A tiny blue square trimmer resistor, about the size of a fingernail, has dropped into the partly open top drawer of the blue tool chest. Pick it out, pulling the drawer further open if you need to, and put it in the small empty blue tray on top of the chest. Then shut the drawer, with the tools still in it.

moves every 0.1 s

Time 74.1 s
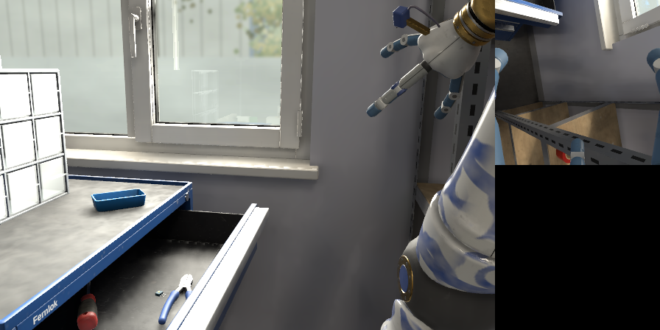C512 R566507437468559574572465560142t500418647i571541647m429541647e554478317

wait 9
R499500500
R496503500500497499500t500505500i496498500m504498500
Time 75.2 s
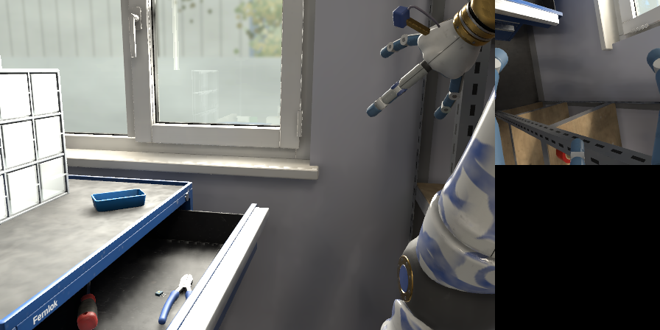C512 R566508437467559574572465560142t500418647i571541647m429541647e554478317

R491506501501494497500
R485511501502490495500i496498500m504498500
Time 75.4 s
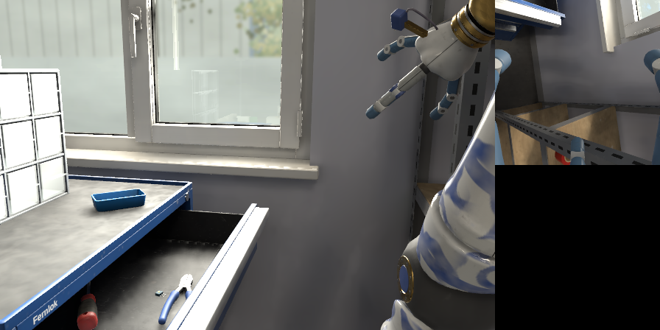C512 R564509437466559573569463562139t500422647i567539647m433539647e555478317

R480514501502487493500t500503500i497498500m503498500
R477516501503484492500t500503500i497498500m503498500
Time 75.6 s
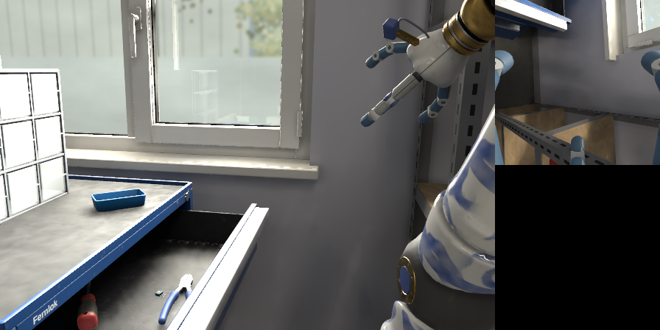C512 R560512438462560571561459567135t500424647i566538647m434538647e557478317

R476517502503483491500t500503500
R475517502503483492500t500506502i491495502m509495502
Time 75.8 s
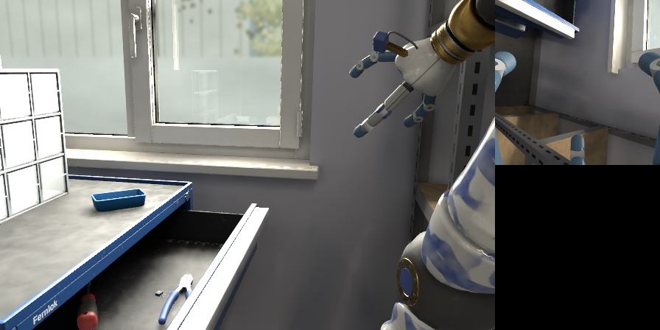C512 R555515438458561567550454573131t500426647i564537647m436537647e560478318

R475518502502483492500t500500499i500500499m500500499
R475518501502483492500t500504501i493496501m507496501
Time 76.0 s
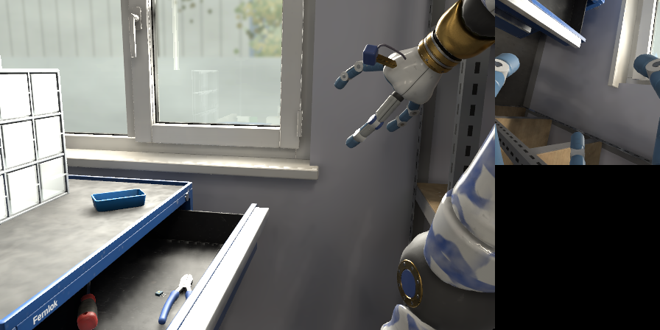C512 R550519439453562563537450578123t500429648i560535648m440535648e563477320

R475517502503483491500t500513501i484490501m516490501e505495513
R475517502503484491500t500499499i503502499m497502499
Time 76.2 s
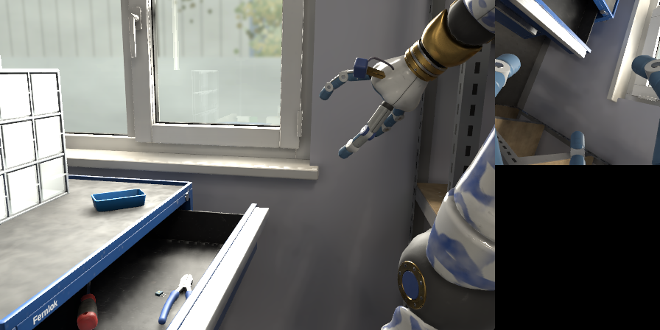C512 R544523439450564558524446581114t500432648i555532648m445532648e564476323

R475518502503484492500
R475518501503483492500
